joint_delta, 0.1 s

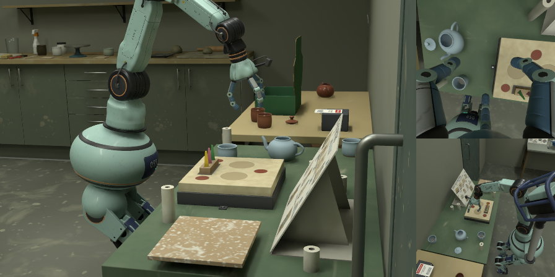R joints 21 5 108 21 47 83, 452 -114 1016, 27 12 -96, -40 -89 -22, 101, tips 0 -59 147, 51 29 147, -51 29 147. Torso joints 214. Base. Camera 769 -2018 1362, -24 94 -24, 97 24 -3

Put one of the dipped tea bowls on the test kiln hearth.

R462549459572482505501t500500500i500500500m499500500 B500500500
